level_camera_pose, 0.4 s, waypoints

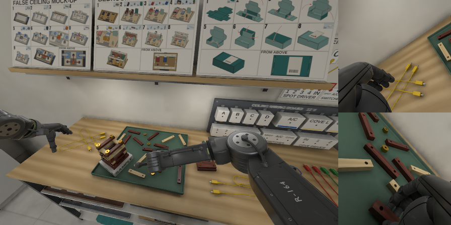R -53 559 339, 1 100 0, 5 0 100, 11, tips 13 27 103, 20 51 105, 5 51 104, -9 34 52, -17 33 47. L -460 375 333, 0 100 0, 11 0 -99, 81, tips 13 10 103, 18 -89 104, 3 -90 105, -11 -90 102, -24 -88 86. Base. Head 9 34. Camera 578, 0 56 83, 100 0 0
R487640335501600500505500600011t500500500i500500500m500500500r500500500l500500500 L385594333500600500511500401081t500500500i500500500m500500500r500500500l500500500 B500500500 E500500

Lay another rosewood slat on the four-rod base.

R488635335500600500504500600000t502516494i499491497m500492496r500500497l500500497
